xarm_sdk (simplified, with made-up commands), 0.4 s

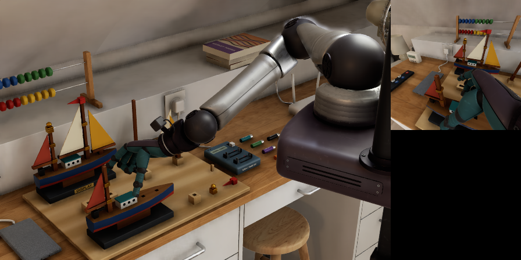R 546 138 154, 24 57 -79, 96 -25 11, 71, tips 15 -12 123, 16 105 124, 6 43 77, -10 41 66, -21 39 60. Base. Camera -260 1064 891, 48 -75 -45, -84 -54 -1
arm.set_servo_cartesian([545.9, 138.1, 153.7, 172.3, -37.5, 80.0])
arm.set_gripper_position(629)
arm.move_thumb(15.3, -11.6, 123.2)
arm.move_index(15.8, 105.3, 123.7)
arm.move_middle(5.8, 43.4, 77.0)
arm.move_ring(-9.9, 40.7, 66.4)
arm.move_little(-21.1, 38.7, 60.0)
base.move(0.0, 0.0, 0.0)

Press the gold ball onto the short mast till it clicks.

arm.set_servo_cartesian([539.9, 123.2, 157.0, 172.1, -37.1, 80.2])
arm.set_gripper_position(427)
arm.move_thumb(15.3, 4.7, 124.5)
arm.move_index(15.5, 86.1, 125.5)
arm.move_middle(5.7, 43.8, 74.7)
arm.move_ring(-9.9, 40.7, 65.8)
arm.move_little(-20.9, 38.6, 60.0)
base.move(0.0, 0.2, 0.0)
